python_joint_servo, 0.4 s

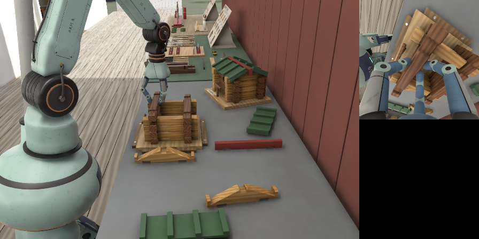R joints -23 12 121 -4 43 50, 337 151 135, -6 -2 -100, 91 -41 -5, 24, tips 0 -27 147, 12 10 145, -14 10 145. Torso joints 264. Base. Camera -27 -947 604, 34 83 -43, 92 -40 -5
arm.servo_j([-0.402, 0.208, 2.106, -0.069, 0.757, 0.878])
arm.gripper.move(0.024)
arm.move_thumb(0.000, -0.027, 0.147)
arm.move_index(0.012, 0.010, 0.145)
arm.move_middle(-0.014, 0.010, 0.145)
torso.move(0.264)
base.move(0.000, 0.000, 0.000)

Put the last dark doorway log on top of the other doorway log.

arm.servo_j([-0.404, 0.243, 2.107, -0.077, 0.733, 0.884])
arm.gripper.move(0.009)
arm.move_thumb(0.000, -0.017, 0.144)
arm.move_index(0.010, 0.002, 0.142)
arm.move_middle(-0.012, 0.004, 0.143)
